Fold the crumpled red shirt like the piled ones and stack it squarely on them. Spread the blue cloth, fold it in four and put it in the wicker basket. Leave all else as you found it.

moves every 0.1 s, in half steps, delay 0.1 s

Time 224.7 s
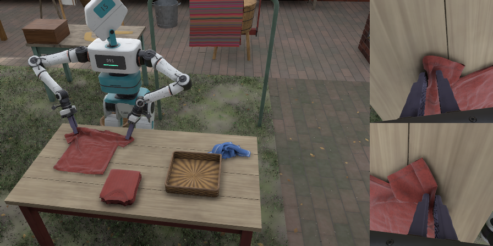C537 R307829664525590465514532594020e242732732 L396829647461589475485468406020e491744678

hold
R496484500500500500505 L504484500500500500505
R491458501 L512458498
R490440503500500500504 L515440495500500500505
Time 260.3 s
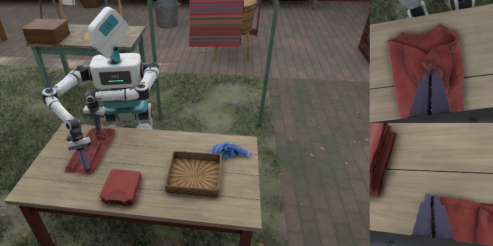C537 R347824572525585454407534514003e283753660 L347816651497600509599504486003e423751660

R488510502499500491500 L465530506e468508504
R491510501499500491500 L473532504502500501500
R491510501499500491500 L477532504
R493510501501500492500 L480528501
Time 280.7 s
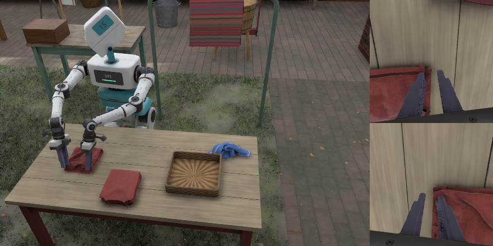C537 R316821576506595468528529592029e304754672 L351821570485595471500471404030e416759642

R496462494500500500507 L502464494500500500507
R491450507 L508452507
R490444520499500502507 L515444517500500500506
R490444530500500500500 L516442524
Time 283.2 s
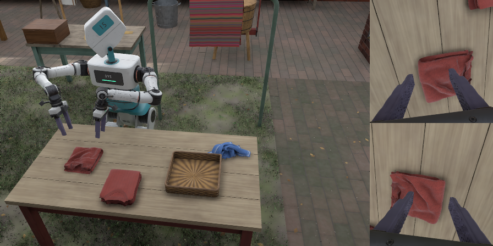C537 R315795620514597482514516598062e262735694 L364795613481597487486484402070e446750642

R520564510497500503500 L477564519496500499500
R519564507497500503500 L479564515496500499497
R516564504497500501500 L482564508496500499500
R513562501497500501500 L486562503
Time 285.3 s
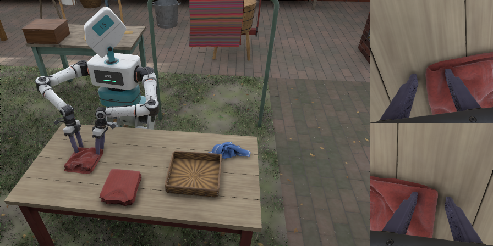C537 R322830622512597479514520597055e264749690 L356830617482597483485481403055e442766642

hold
hold
hold
R501502498500500500494 L498502499500500500494
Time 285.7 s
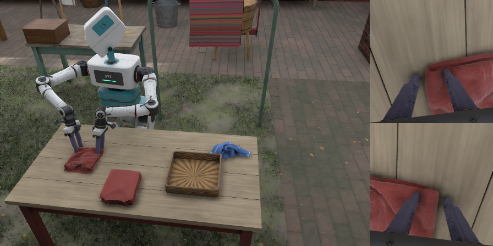C537 R322830622512597479514520597049e264749690 L356830617482597483485480403049e442766642

R500500496 L497502497e501490498
R499498493500500500493 L499500493500500500493e501490498
R499498493 L499498491e500500500
R500500494500500500490 L499498493500500500490e500500500
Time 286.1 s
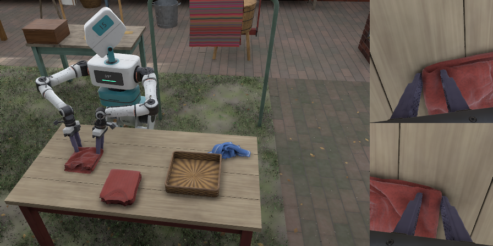C537 R322830620512597479514520597028e264749690 L356830616482597483485480403028e441765642

R499500493500500500490 L499498493500498500490
R499500493500500500495 L499498491500498500495
R499498493 L499498491
R500498494500500500492 L499500493500500500492
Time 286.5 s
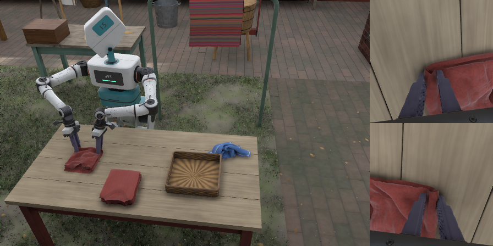C537 R322830619512597479514520597022e265750689 L356830614483597483486480403022e441765642

R499500491 L499500493
R499500491500500500492 L499500493500500500492
R499500493500500500492 L499500493500500500492
R499502493500500500494 L500502494
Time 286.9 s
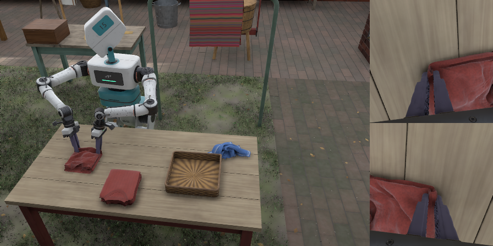C537 R322829617512597479514520597012e266750688 L355829613482597483486480403009e440765642

R499502493500500500494 L500500494
R498500495500500500494 L500500494
L500502496
hold
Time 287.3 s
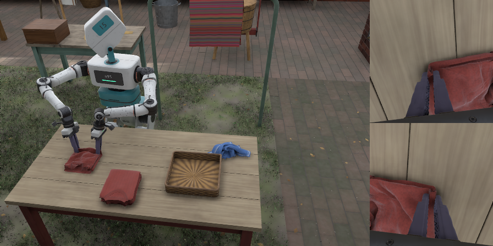C537 R321829617512597478514520597011e266750688 L355829612483597483486480403009e440765642

R500502500
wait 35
R499492493497500501500 L500492494497500501500
R497482486493498501500e500486500 L499482487493500501500
R497474481490498503500e499480502 L499474482491500501500
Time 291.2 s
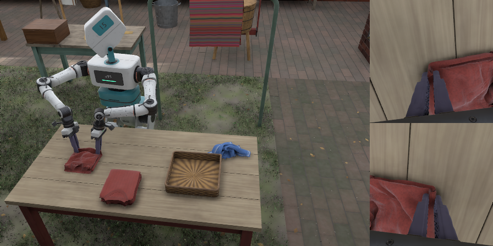C537 R321827615512596476514522597011e266748688 L355827610482596480486478403008e440764642

R497470481490498503500 L497468480491500501500
R496466479490498503500 L496464477490500503500
R495458474488498502500 L497460475488500502500
R496454473486498503500 L498456473487500501500
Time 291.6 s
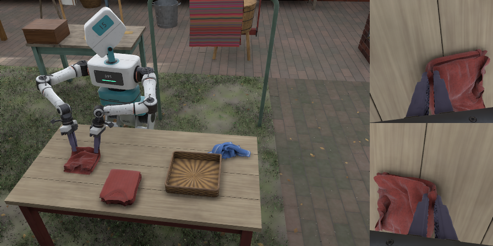C537 R320821611510595470512529595011e266745689 L354821606481595474486472405008e440760641

R496450468484498502500 L495450470484500502500
R495448464483496504500 L495448464484500502500
R494444457483496506500 L494444457484500502500
R493440452481496505500 L493440452481500503500
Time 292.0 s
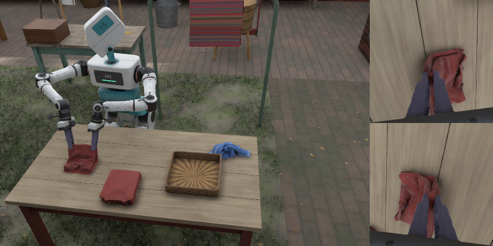C537 R319810604509591459509540591010e266741689 L354810599480591464487461409008e440756641

R493436454481496505500 L493436452480500503500
R494432461481496505500 L494434461480500503500
R496432468481496505500 L495432470481500503500
R499432482481496505500e495470513 L499432482482500501500e504466501
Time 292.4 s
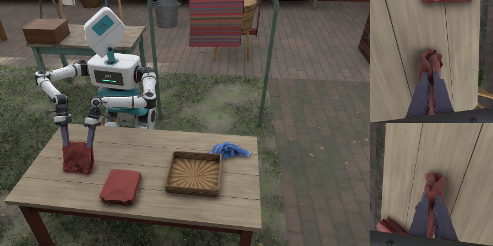C537 R318795594507585447504552585010e267736689 L352795590478584451488448416008e439750641

R499432493481496505500e491468516 L499430493484500502500
R498432499483496504500 L500430500486500503500
R500434500488496504500 L502434501487500501500
R502436501488498504500 L500436500487500501500
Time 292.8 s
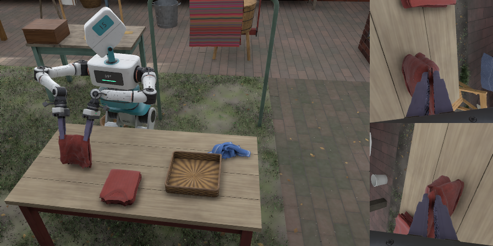C537 R318778593506577436499564577010e265730693 L352778588476577441489437423008e440743641

R501438503488498504500 L500438500488500502500
R499442504488498504500 L500442504488500502500
R499446504490498503500 L500446504489500500500
R501452503490498503500 L501452503491500501500
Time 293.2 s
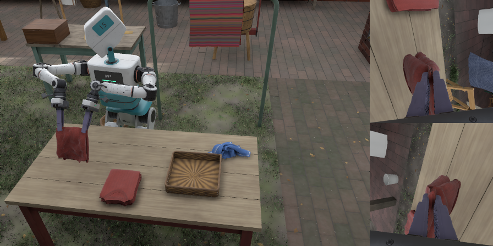C537 R318767593505572431497570572010e264726696 L352767589475572435489431428008e440738642

R501460503492498503500 L501460503493500501500
R501476503 L501476503
hold
hold
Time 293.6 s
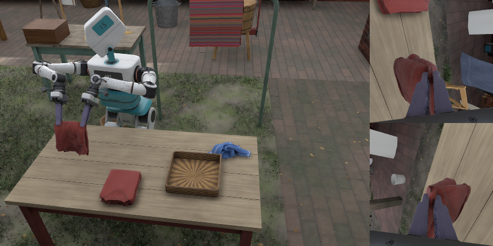C537 R318760594504569428495572569010e264724697 L352760589475569432490428431008e440736642

hold
hold
hold
hold
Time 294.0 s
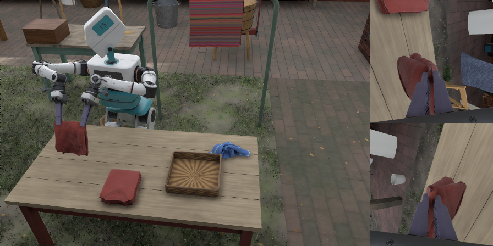C537 R318760594504569428495572569010e264724697 L352760589475569432490428431008e440736642

hold
hold
hold
hold
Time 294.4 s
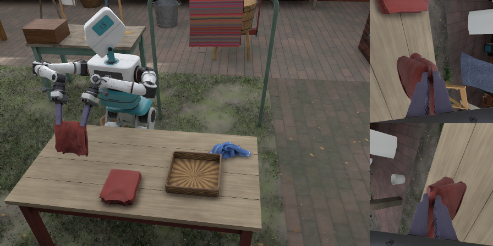C537 R318760594504569428495572569010e264724697 L352760589475569432490428431008e440736642

R500498500
hold
hold
hold
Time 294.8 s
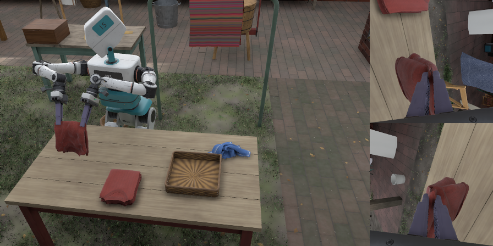C537 R318760594504569428495572569010e264724697 L352760589475569432490428431008e440736642

hold
hold
hold
hold
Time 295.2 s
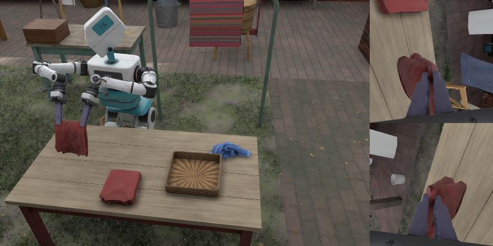C537 R318760594504569428495572569010e264724697 L352760589475569432490428431008e440736642

hold
hold
hold
hold
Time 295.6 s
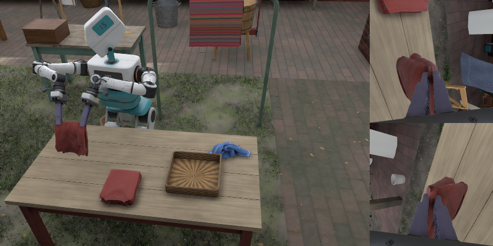C537 R318760594504569428495572569010e264724697 L352760589475569432490428431008e440736642

hold
hold
hold
hold
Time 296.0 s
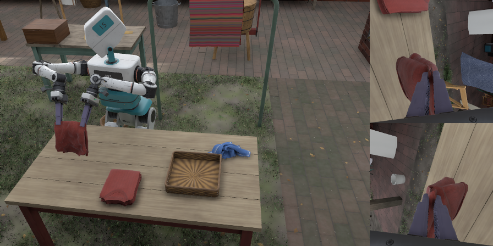C537 R318760594504569428495572569010e264724697 L352760589475569432490428431008e440736642

hold
hold
hold
hold
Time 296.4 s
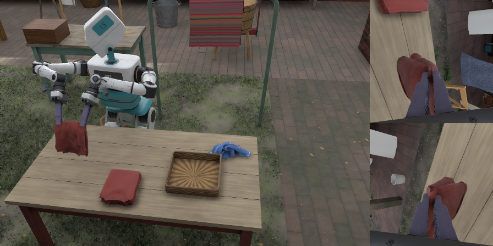C537 R318760594504569428495572569010e264724697 L352760589475569432490428431008e440736642

B500500503
B499500508
B499500515
B498500521
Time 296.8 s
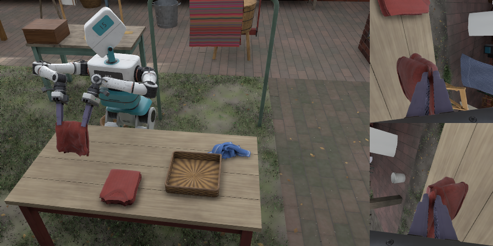C537 R322760593506569428493572569010e265724694 L356760589476569432491428431008e443736644

L503500499 B498500527
R503500499 B497500533
Re501494503 B497500539
B496500544
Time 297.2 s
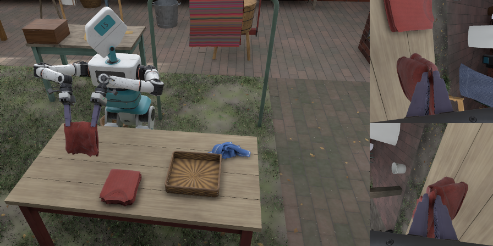C537 R338760589513569429487572568010e272723685 L372760589483569430498428430008e453736653

L502500501 B496500549
B496500554
B495499559
B495499563
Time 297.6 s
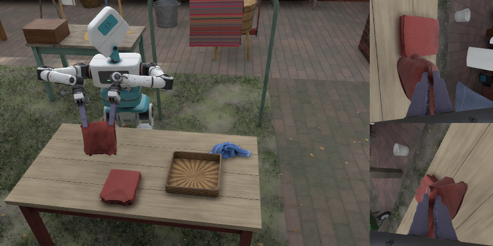C537 R368760587526569433474572564010e283723671 L402760593497569428512428431008e468736669

L502498501 B495500567
R502500501 L502498501500498500500 B494500571
B494500574
B494499576
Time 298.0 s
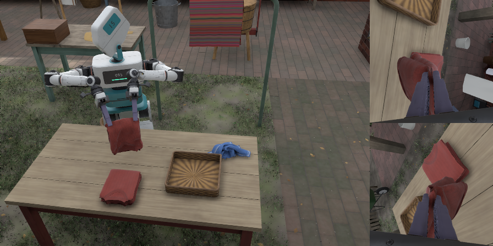C537 R399760591539569439462572558010e302723655 L432760604511569429525428435008e483736693

L500500500 B494499579
B493500581
L502500501 B493500582
R502498501 B493499583
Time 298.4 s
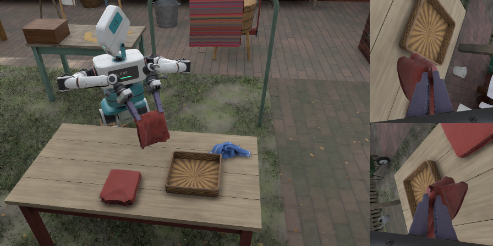C537 R442760607554569452448572545010e327723643 L469760628531569434542428444008e493736724

B493499583
B493500583
B494500583
B494499582
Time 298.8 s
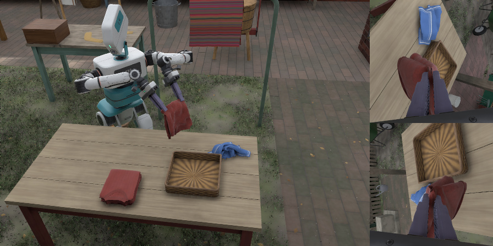C537 R476760632564569468438572530010e356723637 L497760659546569444555428457008e495736758

B493499580
B493500578
B494500576
B494499573
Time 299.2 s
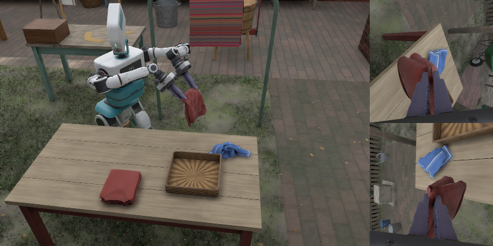C537 R500760662570569484432572515010e383723639 L514760693558569457564428471008e489736789

B494499570
B495500566
R498500499 B495500562
L501500498 B495500558
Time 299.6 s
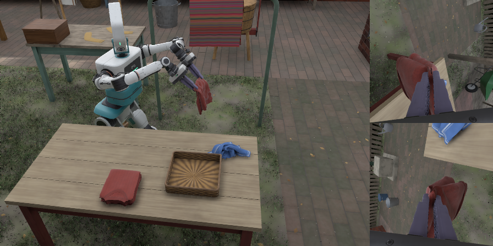C537 R515760691572569498431572501010e405723645 L522760724566569469568428485008e478736814

B496500553
B497500548
R501500498 B497500543
B497500537
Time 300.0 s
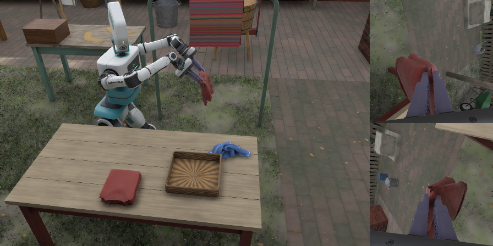C537 R522760713572569509431572491010e420723652 L524760747569569479570428495008e467736830

L498500499 B497500531
B497500525
R499500497 L501500498 B498500519
B499500513
